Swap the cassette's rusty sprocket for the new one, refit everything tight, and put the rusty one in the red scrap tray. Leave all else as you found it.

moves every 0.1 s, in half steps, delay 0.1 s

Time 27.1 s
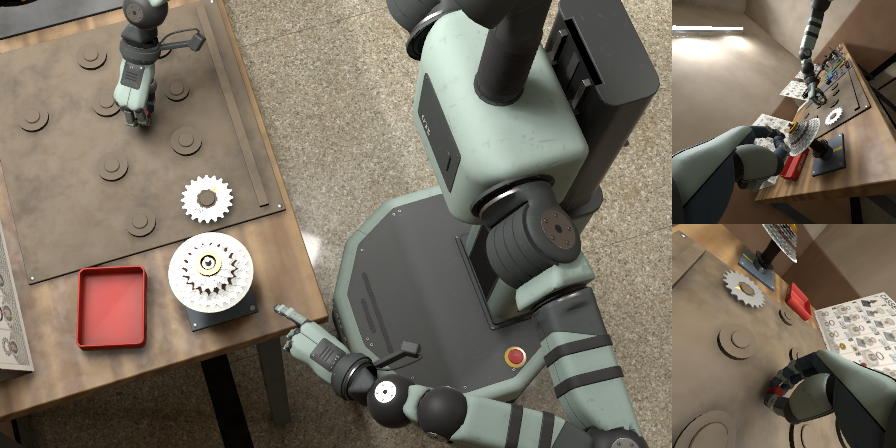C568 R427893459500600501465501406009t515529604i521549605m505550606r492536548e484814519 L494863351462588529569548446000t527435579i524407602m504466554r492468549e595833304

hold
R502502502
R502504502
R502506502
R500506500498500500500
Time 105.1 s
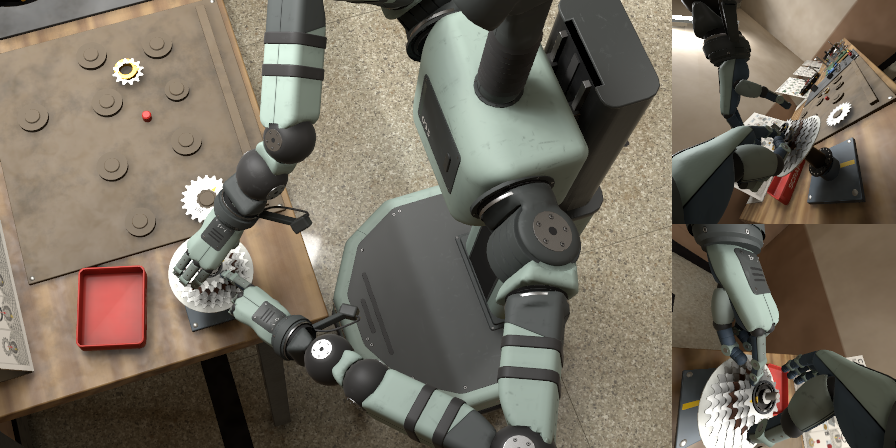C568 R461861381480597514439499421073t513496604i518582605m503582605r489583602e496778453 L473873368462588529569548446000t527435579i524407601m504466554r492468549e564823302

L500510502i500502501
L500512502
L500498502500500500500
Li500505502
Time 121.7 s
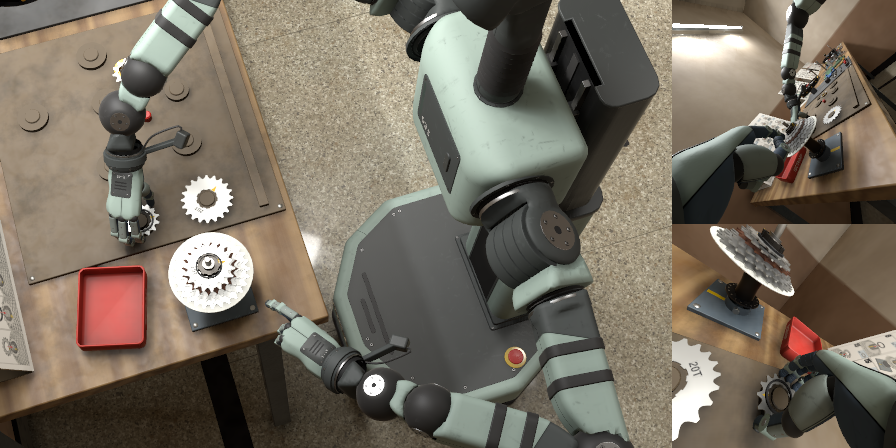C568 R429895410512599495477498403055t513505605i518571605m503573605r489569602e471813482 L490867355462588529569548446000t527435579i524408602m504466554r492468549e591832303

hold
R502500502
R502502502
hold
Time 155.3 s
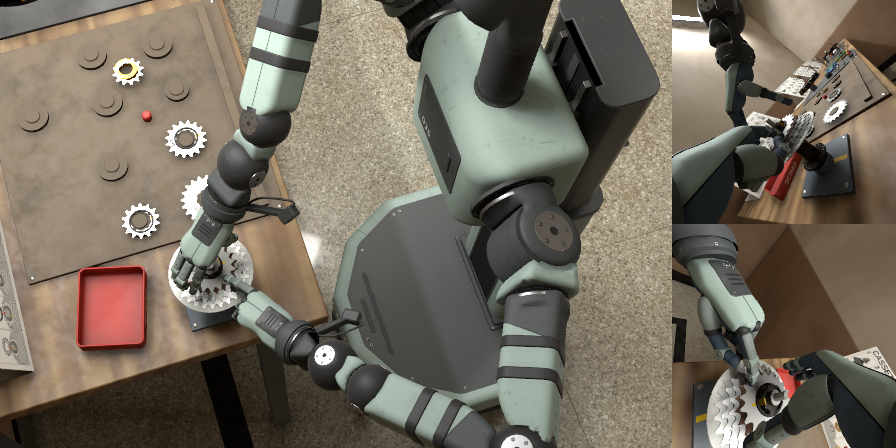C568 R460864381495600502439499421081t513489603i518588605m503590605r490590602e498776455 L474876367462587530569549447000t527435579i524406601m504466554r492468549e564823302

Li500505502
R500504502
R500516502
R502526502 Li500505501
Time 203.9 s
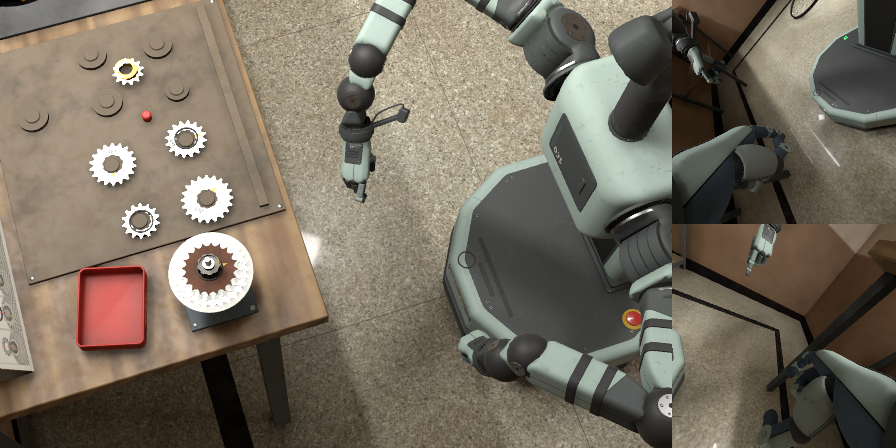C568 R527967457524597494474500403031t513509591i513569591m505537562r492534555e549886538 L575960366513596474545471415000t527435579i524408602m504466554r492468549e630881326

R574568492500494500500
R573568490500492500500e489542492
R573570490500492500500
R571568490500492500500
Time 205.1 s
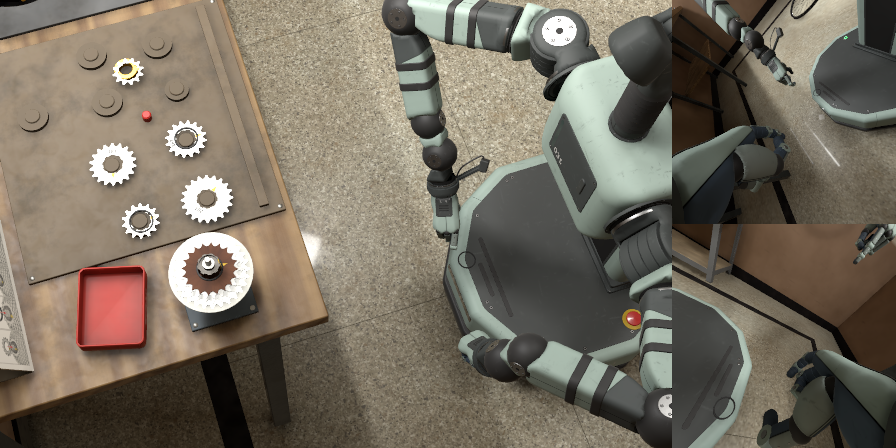C568 R576999451525597499492501400031t513509591i513569591m505537562r492534555e543922524 L575960366513596474545471415000t527435579i524408602m504466554r492468549e630881326

R543564493498494500500e512560472
R528556496
R518550499
R510548500
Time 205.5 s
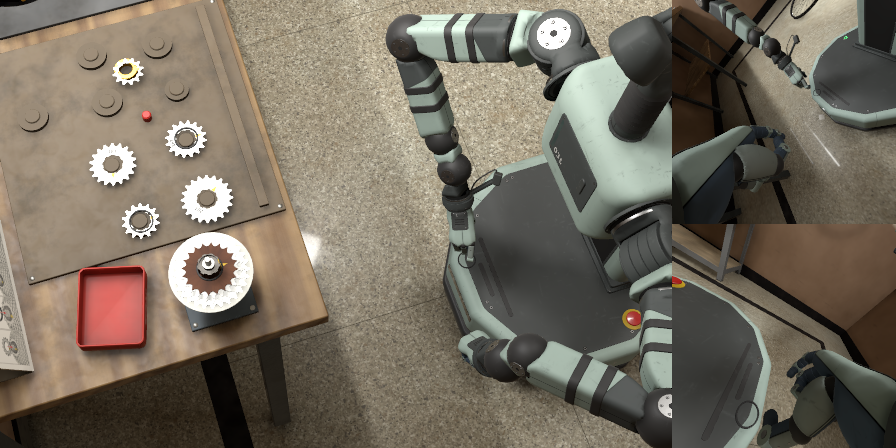C568 R583999449525597499494500400031t513509591i513569591m505537562r492534555e545933518 L575960366513596474545471415000t527435579i524408602m504466554r492468549e630881326

R506548499
R504546499
R502542502
R500524502
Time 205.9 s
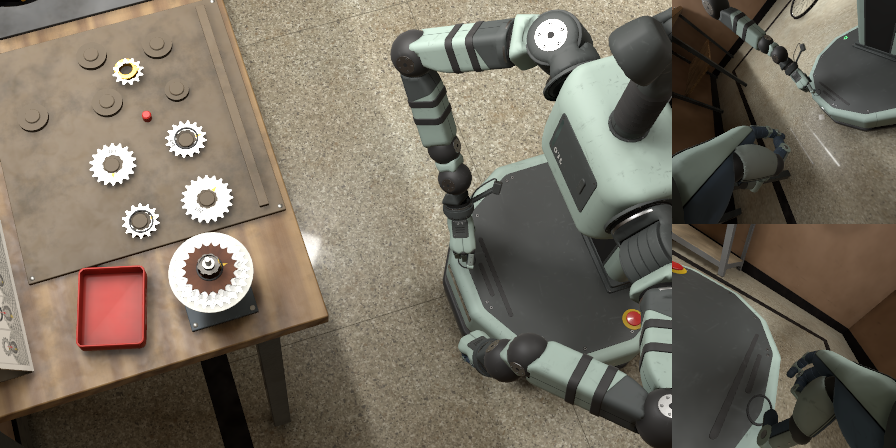C568 R584999449525597499495500400031t513509591i513569591m505537562r492534555e548940515 L575960366513596474545471415000t527435579i524408602m504466554r492468549e630881326

hold
R500500500
hold
R498496500 L498496502502498502500
R485474496 L491484506509494509500
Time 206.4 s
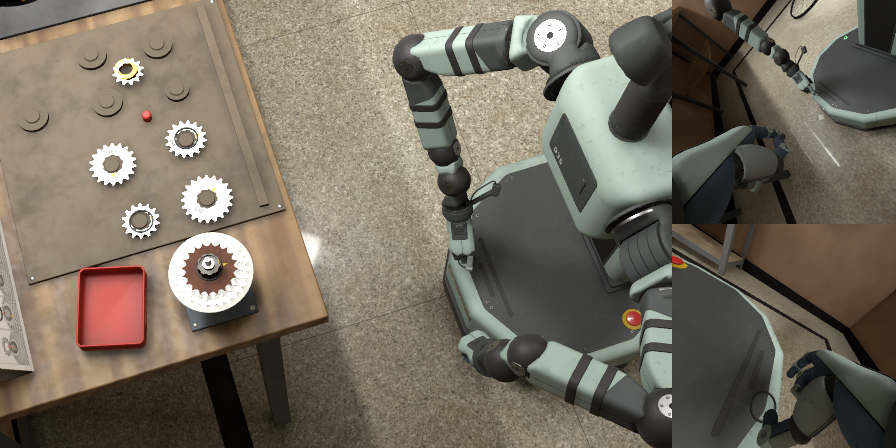C568 R584999449525597499494500400031t513509591i513569591m505537562r492534555e548941514 L574960366513596475545471415000t527435579i524408602m504466554r492468549e630882326

R470448491e482462513 L481470509521486517500
R459428486 L472458515530480525500
R452416481t500498501i500502502 L464450518538476532500
R450410478502504502500t500494506i500505507 L462448518540474534500
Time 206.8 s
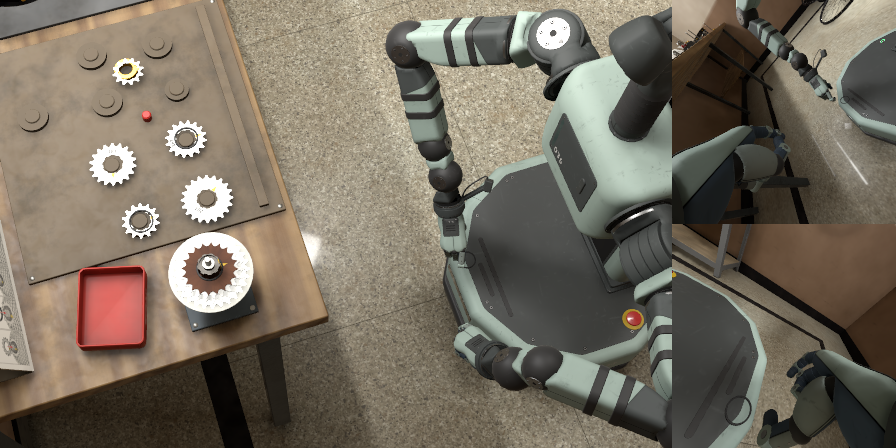C568 R575999446524597498494500400032t513509591i513570592m505537562r492534555e543929517 L568952370497600497559499419000t527435579i524408602m504466554r492468549e642888323

R451408473503510504500t500491510i500508510 L463448520540474534500
R456408469501512504500t500490512i500507512e482436503 L463450520538474532500
R458408464503514506500t502490508i500510507e486442500 L466454518535476531500
R458410464503516506500t502490503i500509503e486438490 L474464514530480525500
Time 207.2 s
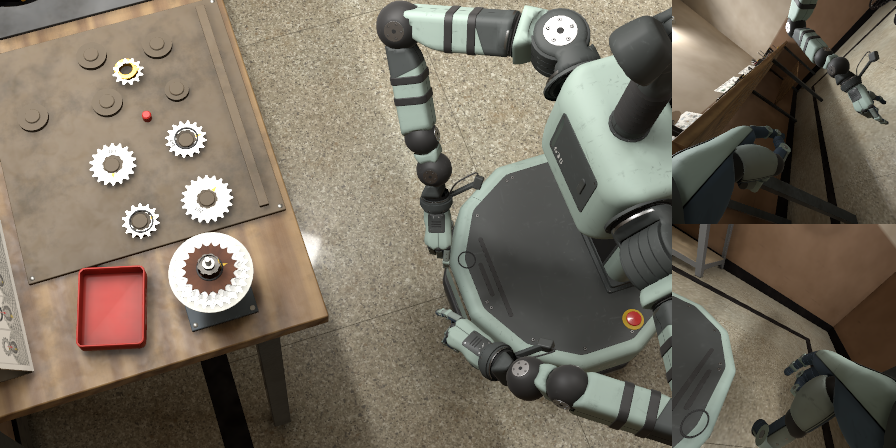C568 R565999439521598498485501401049t513497604i513581605m505537562r492534555e539914518 L559941375472593522569536437000t527435579i524408602m504466554r492468549e653898323

R459410462503516506500t499493500i500508499e486434478 L482474511521486519500
R459408460503516506500t498495499i500504499 L491484508512492510500
R460410464503516506500
R460410464503514506500
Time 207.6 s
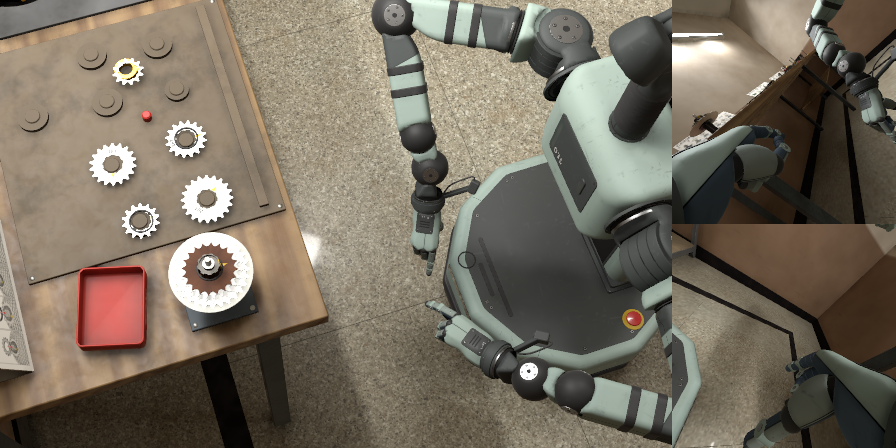C568 R556985431516599497473502404060t513490603i513589604m505537562r492534555e536899513 L556937376462588530569548446000t527435579i524408602m504466554r492468549e656900324

R459410462503514506500
R457408462503516508500
R459408462503516508500e509434468
R460410464501516506500
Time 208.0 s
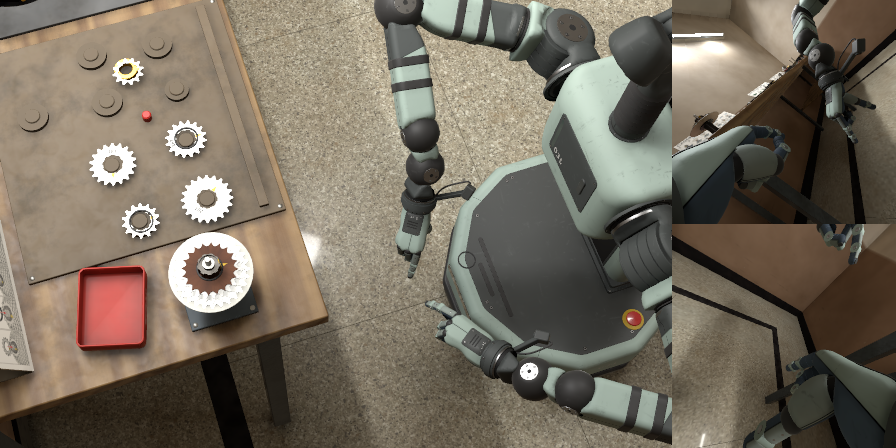C568 R546965422511599498462502408061t512489603i513589604m505537562r492534555e537883506 L556937376462588530569548446000t527435579i524408602m504466554r492468549e656900324

R457408462501516506500
R459410462503516508500
R461408462503516508500
R460410464503516506500
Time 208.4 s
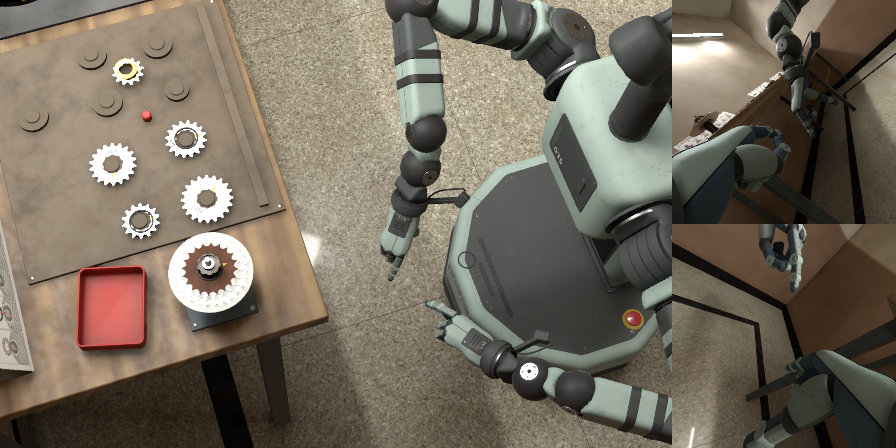C568 R537945413506600499451502413061t512489603i513589604m505537562r492534555e542869499 L556937376462588530569548446000t527435579i524408602m504466554r492468549e656900324

R460410464501516506500
R462416466501514506500e523464464
R465420469503512506500e523470464
R474440476503510506500
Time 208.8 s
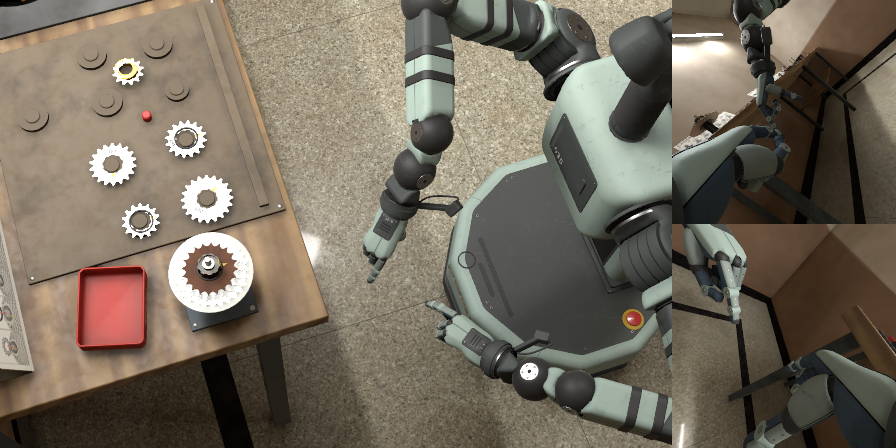C568 R529928406502600499442501418061t512489603i513589604m505537562r492534555e546861494 L556937376462588530569548446000t527435579i524408602m504466554r492468549e656900324

R483458484501508504500
R491478493
hold
R500500502
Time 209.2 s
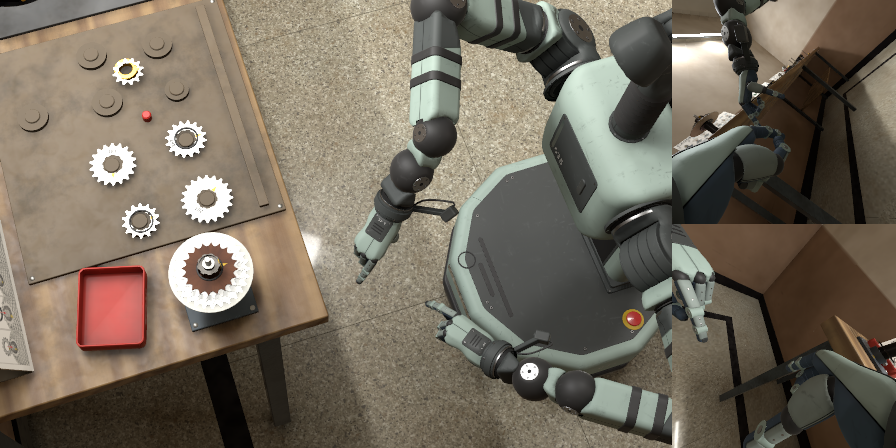C568 R525921403500600500438500421061t512489603i513589604m505537562r492534555e550857489 L556937376462588530569548446000t527435579i524408602m504466554r492468549e656900324

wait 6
R500498502
R500492502e498494498 L500490502e498490500
R500482502e498484498 L500482502e498480500
R501472504e498476498 L502474502e498472500
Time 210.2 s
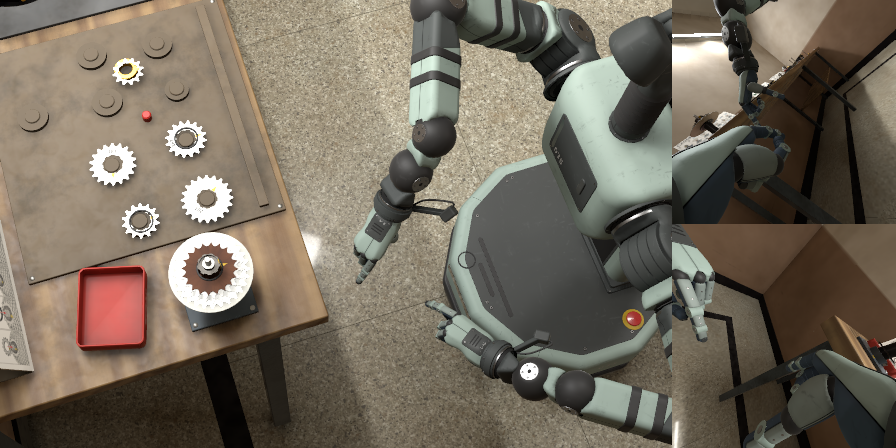C568 R525919403500600500439500421061t512489603i513589604m505537562r492534555e550855489 L556936376462588530569548446000t527435579i524408602m504466554r492468549e656898323

R501466504e500468498 L502466502e498466500
R502458502e500462498 L500458502e498460500
R502452502e502458498 L500452502e498456500
R500448502e504456497 L502448502e498456500
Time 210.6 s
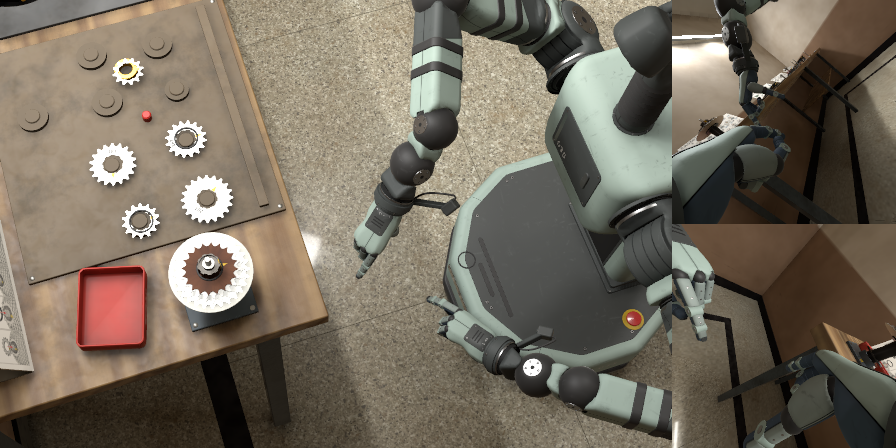C568 R525911403500600500439500421061t512489603i513589604m505537562r492534555e550847489 L556928376462588530569548446000t527435579i524408602m504466554r492468549e656890324

R500454502e502458498 L502452502e498458500
R500456502e500460498 L502456502e498458500
R500458502e500460498 L500458502e496458499
R502460502e498462498 L500460502e496458499
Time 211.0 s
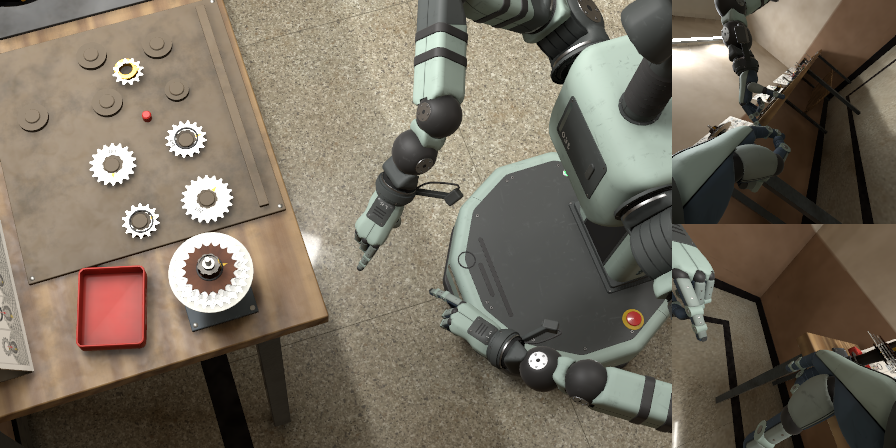C568 R525901403500600500439500421061t512489603i513589604m505537562r492534555e550837489 L556917376462588530569548446000t527435579i524408602m504466554r492468549e656881324

R502460502e498462498 L500460502e498458500
R500456502e500460498 L502456502e498458500
R500458502e500460498 L502458502e498458500
R503458504e500460498 L502458502e498458498
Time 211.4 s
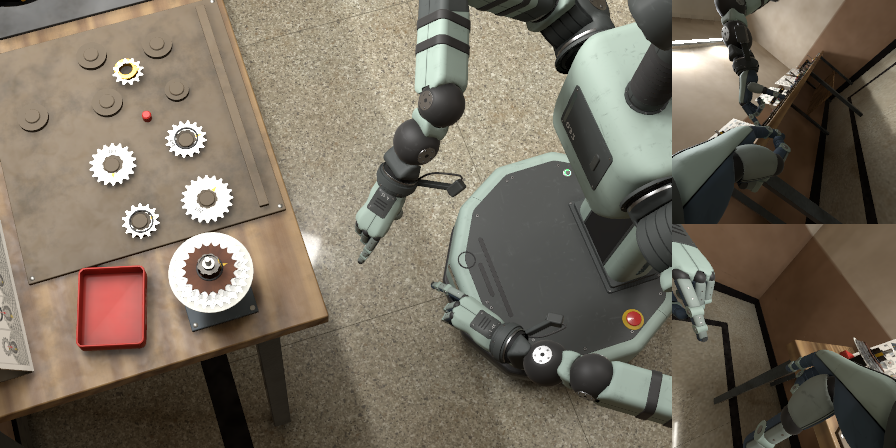C568 R525893403500600500439500421061t512489603i513589604m505537562r492534555e550831489 L556910376462588530569548446000t527435579i524408602m504466554r492468549e656874324

R503456504e500460498 L500456502e496456499
R500456502e500460498 L500458502e496458499
R500460502e499462496 L500460502e498458498
R502458502e500462498 L502458502e498458500
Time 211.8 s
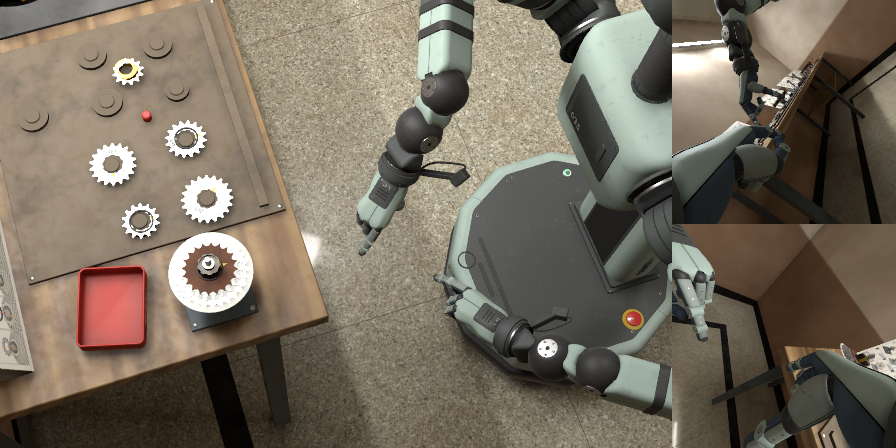C568 R525883403500600500439500421061t512489603i513589604m505537562r492534555e550819489 L556899376462588530569548446000t527435579i524408602m504466554r492468549e656863324

R502460502e500462498 L503458504e498458500
R501462504e498464498 L503462504e498460498
R501460504e500462498 L500460502e496460499
R500462502e500462498 L500460502e496460499
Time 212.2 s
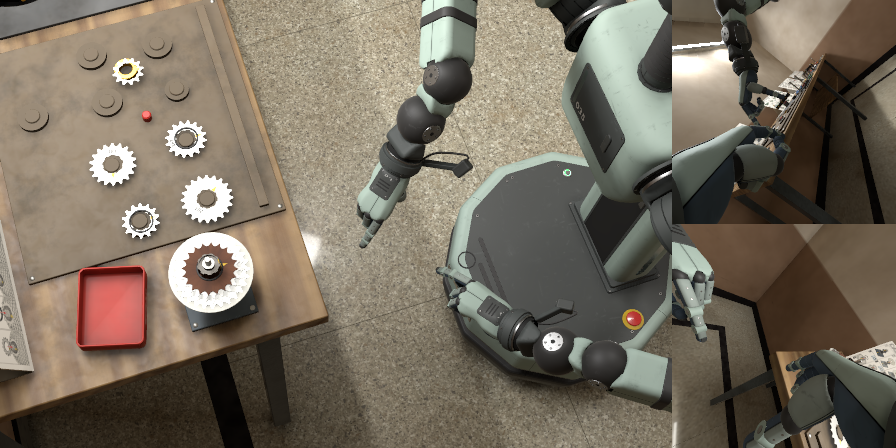C568 R525874403500600500439500421061t512489603i513589604m505537562r492534555e550811489 L556891376462588530569548446000t527435579i524408602m504466554r492468549e656854324

R502460502e499462496 L502460502e498460500
R502460502e498462498 L502460502e498458500
R503458504e498462498 L502458502e496458499
R501456504e500460498 L501456504e496456499
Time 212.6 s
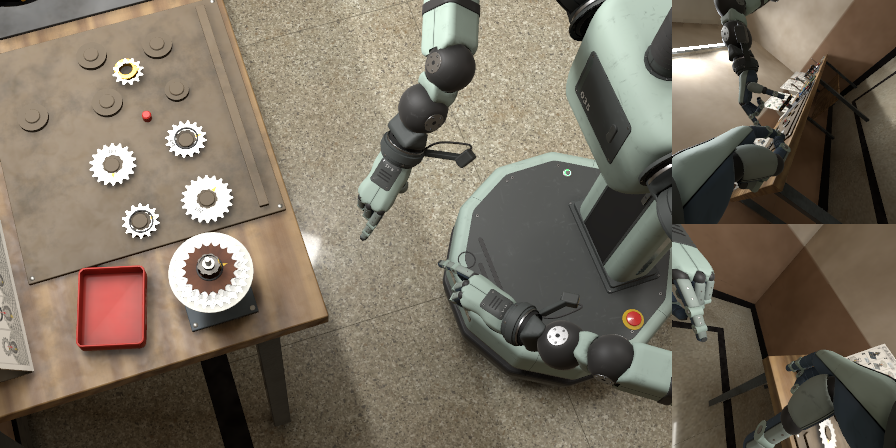C568 R525866403500600500439500421061t512489603i513589604m505537562r492534555e550802489 L556882376462588530569548446000t527435579i524408602m504466554r492468549e656845324

R500458502e500460498 L501458504e496458499
R502458502e499460496 L500456502e498458500
R502458502e500462498 L502458502e498458500
R503462504e498464498 L502462502e498460500
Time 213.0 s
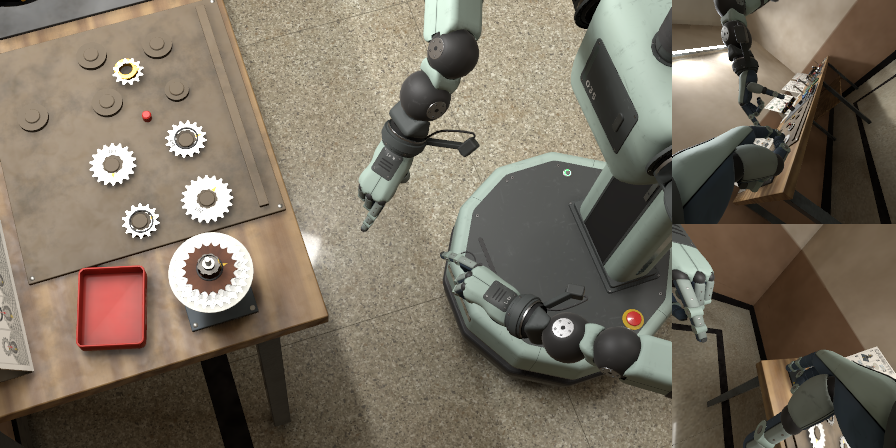C568 R525858403500600500439500421061t512489603i513589604m505537562r492534555e550795489 L556874376462588530569548446000t527435579i524408602m504466554r492468549e656839324

R501470504e495468497 L502470502e496460499
R501478504e495474497 L500480502e496468499
R502488502e497486496 L500486502e496482499
hold
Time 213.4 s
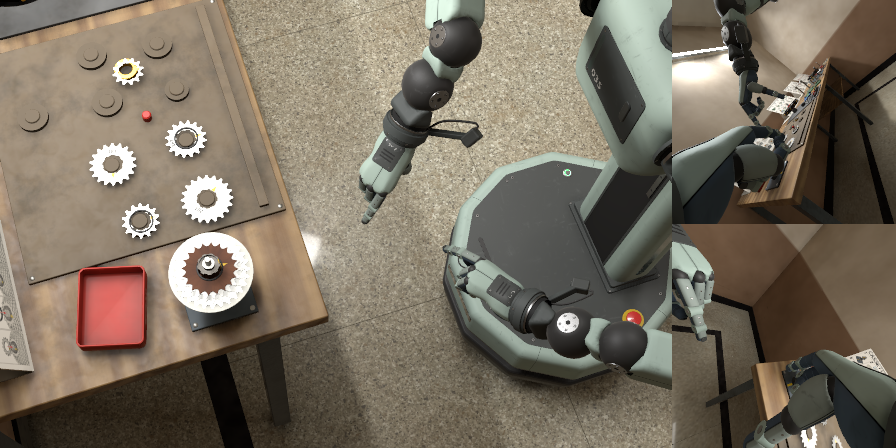C568 R525851403500600500439500421061t512489603i513589604m505537562r492534555e549787489 L556867376462588530569548446000t527435579i524408602m504466554r492468549e656830323

hold
hold
R501496504
hold
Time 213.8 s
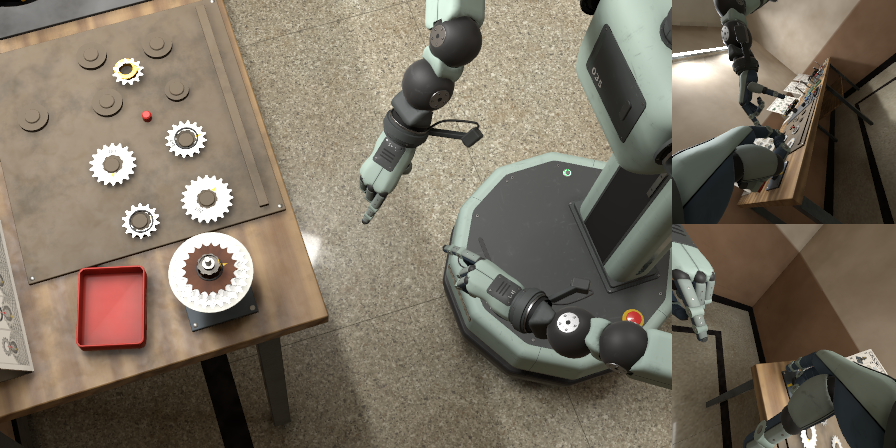C568 R525851403500600500439500421061t512489603i513589604m505537562r492534555e549787489 L556867376462588530569548446000t527435579i524408602m504466554r492468549e656830324

B501500500
B507500500
B515500500
B524500501
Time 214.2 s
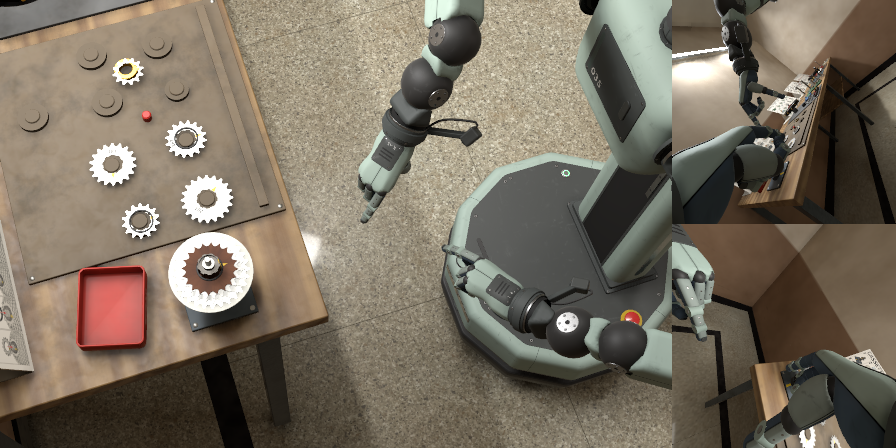C568 R524850403500600500439500421061t512489603i513589604m505537562r492534555e548787489 L555867376462588529569548446000t527435579i524408602m504466554r492468549e655830323

B532500501
B540500501
B545500500
B549500501
